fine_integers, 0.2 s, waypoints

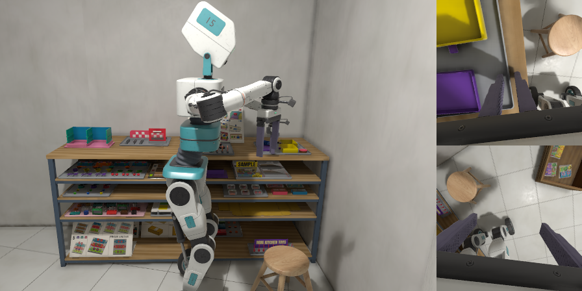R 348 -330 239, 0 0 -100, -48 -88 0, 128. L 457 421 25, 0 1 -100, 13 -99 -1, 22. Base. Camera 228 -1523 565, -6 96 -26, 100 7 2
34796,-33024,23928,-30404,7846,-42,12800,45660,42129,2482,-31291,-1990,-72,2168,0,0,0

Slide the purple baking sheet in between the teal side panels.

34820,-33026,23938,-30402,7844,-84,12800,45714,42767,4082,-31201,-3081,-68,2168,-10,0,-5
